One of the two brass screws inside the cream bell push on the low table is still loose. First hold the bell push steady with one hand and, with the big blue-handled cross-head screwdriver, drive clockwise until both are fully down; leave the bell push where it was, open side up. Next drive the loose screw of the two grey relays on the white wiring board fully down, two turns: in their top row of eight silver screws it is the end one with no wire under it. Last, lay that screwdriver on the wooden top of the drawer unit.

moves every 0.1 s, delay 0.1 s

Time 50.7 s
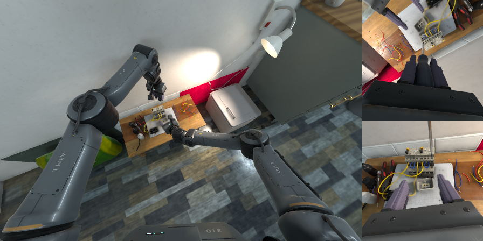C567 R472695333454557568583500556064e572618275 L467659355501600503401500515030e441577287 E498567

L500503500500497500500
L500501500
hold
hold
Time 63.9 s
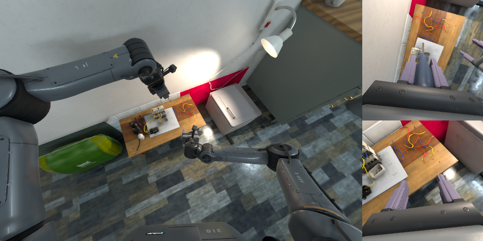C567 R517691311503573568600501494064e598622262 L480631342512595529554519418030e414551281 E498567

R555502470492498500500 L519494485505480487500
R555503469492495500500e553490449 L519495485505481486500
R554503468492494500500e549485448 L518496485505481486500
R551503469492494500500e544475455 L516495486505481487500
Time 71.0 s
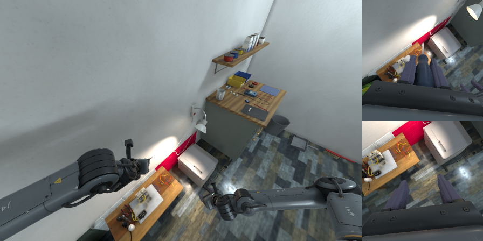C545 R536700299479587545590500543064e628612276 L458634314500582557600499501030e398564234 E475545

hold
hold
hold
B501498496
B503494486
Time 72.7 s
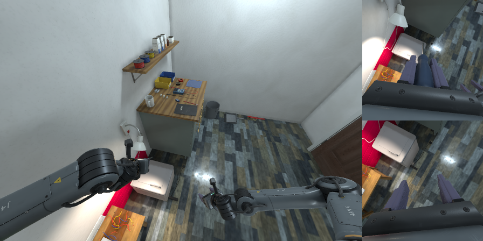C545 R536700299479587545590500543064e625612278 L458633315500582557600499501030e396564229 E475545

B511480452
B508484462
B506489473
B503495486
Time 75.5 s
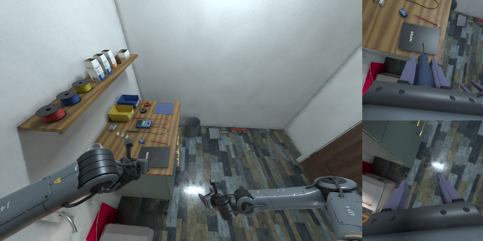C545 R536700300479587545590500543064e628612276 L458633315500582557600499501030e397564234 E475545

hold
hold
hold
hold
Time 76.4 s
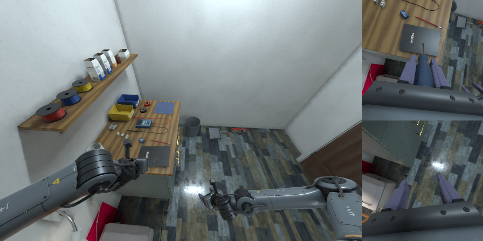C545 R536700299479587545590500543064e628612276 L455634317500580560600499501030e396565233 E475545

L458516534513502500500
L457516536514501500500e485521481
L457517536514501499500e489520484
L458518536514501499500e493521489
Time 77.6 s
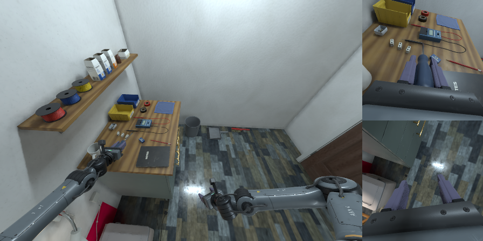C545 R536700299479587545590500543064e628612276 L407661359505542591600499495030e396597229 E475545

L501530497
L501526495
L500523493
L500520493
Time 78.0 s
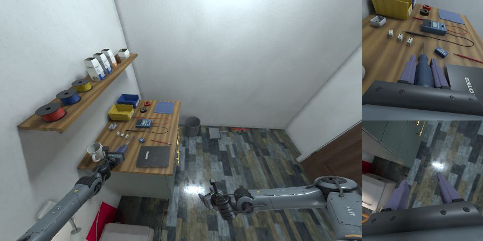C545 R536700299479587545590500543064e628612276 L406674358505541591600499495030e402606231 E475545

L500518493
L500512495
L500507497
hold
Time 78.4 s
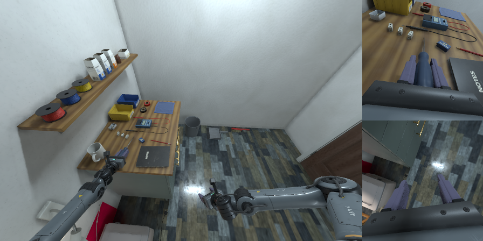C545 R536700299479587545590500543064e628612276 L406680356505539592600499495030e404610230 E475545

hold
hold
hold
L500503500
L500505500
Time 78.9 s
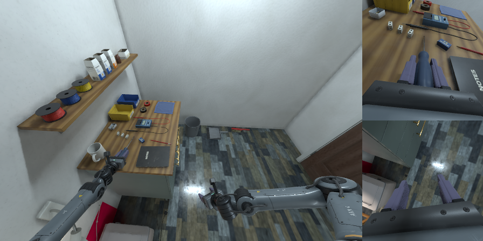C545 R536700299479587545590500543064e628612276 L406681356505540592600499495030e404610230 E475545

L500507500
L500507500
L500506500
L501507500
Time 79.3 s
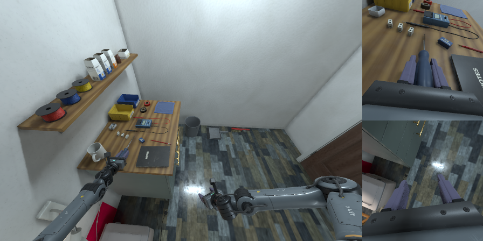C545 R536700299479587545590500543064e628612276 L406683356505540592600499495030e406612230 E475545

L500507500
L500507500
L500507500
L500508500
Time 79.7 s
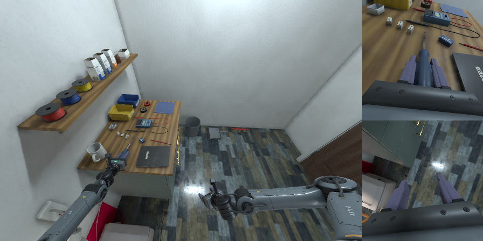C545 R536700299479587545590500543064e628612276 L406685356505539592600499495030e408614231 E475545

L501508499
L501509499
hold
L500500499500500500500
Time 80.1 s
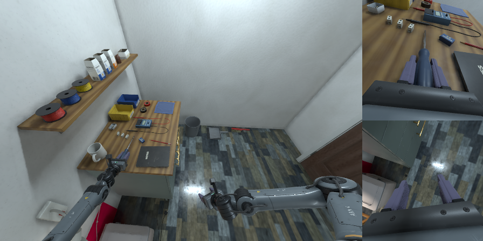C545 R536700299479587545590500543064e628612276 L406687356505538592600500495030e410615231 E475545

hold
hold
hold
hold
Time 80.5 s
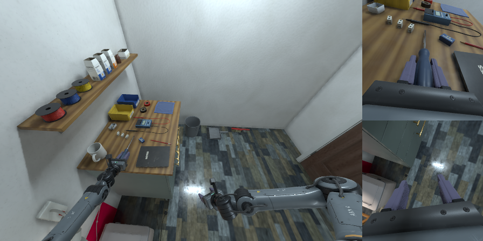C545 R536700299479587545590500543064e628611276 L406687356505538592600500495030e409615231 E475545

hold
L500500500500500500520
hold
hold
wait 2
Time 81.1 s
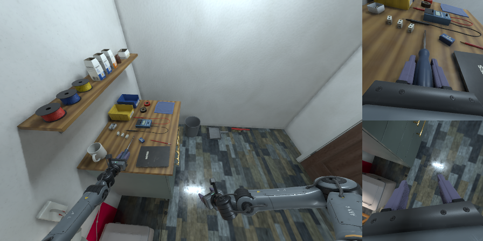C545 R536700299479587545590500543064e628611276 L406687356505538592600500495040e409615231 E475545

hold
hold
hold
L500497500
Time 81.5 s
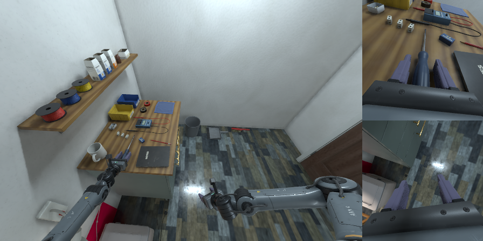C545 R536700299479587545590500543064e628611276 L406687356505538592600500495050e409615231 E475545

L500493499
L500485498
L500477496
L498472487498500500500
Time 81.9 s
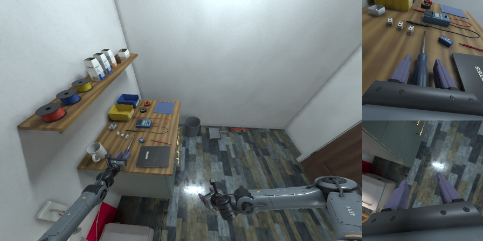C545 R536700299479587545590500543064e628611276 L406682355505538592600500495050e403610229 E475545

L498472475496500500500
L497471463493500500500
L498470455491501500500
L498470453491501500500
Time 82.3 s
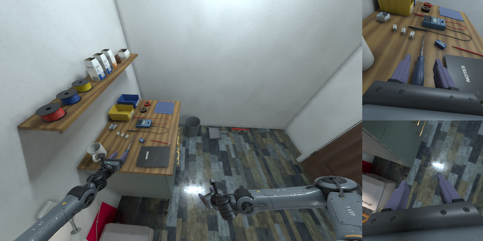C545 R536700299479587545590500543064e628611276 L405671345504544590600500496050e391600219 E475545

L498472456492500500500
L499480468494500500500
L499489482496501500500
L500496493
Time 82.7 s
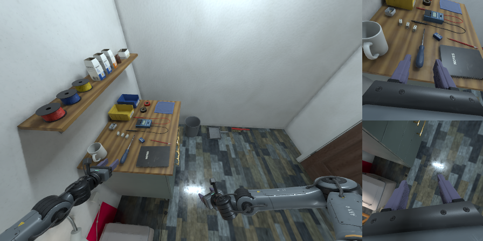C545 R536700299479587545590500543064e629611276 L405659327504553585600499496050e380588204 E475545

L500498499499500500500
hold
hold
L500501500
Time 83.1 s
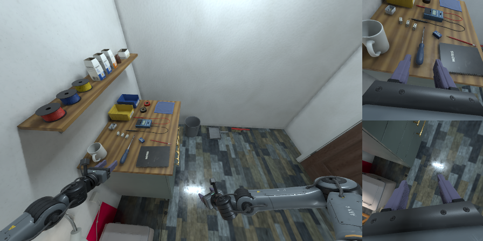C545 R536700299479587545590500543064e628611276 L405658325504555583600499495050e379587202 E475545

hold
hold
hold
hold
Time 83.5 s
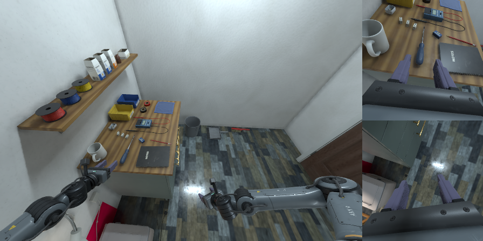C545 R536700299479587545590500543064e628611276 L405658325505555583600499495050e379587202 E475545

hold
hold
hold
hold
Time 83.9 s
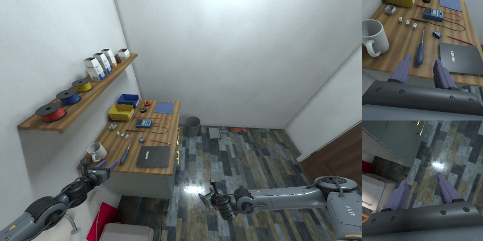C545 R536700299479587545590500543064e628611276 L405658325505555583600499495050e379587202 E475545

done
